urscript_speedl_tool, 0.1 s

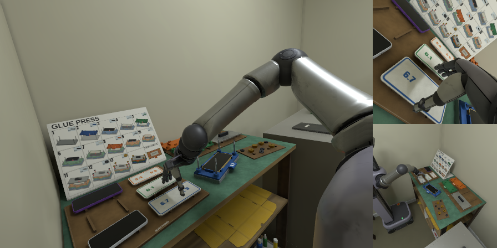R -74 312 469, -7 100 -5, -64 0 77, 81, tips 13 -9 103, 18 88 105, 3 89 105, -11 88 103. Base. Camera 366, -2 24 97, 100 10 0

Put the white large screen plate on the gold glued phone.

speedl(in_tool([-0.001, -0.007, 0.032, 0.00, 0.00, 0.00]), a=5)
rq_move(1)
set_thumb([0.000, 0.000, 0.000])
set_index([0.000, 0.000, 0.000])
set_middle([0.000, 0.000, 0.000])
set_ring([0.000, 0.000, 0.000])
set_base([0.000, 0.000, 0.00])
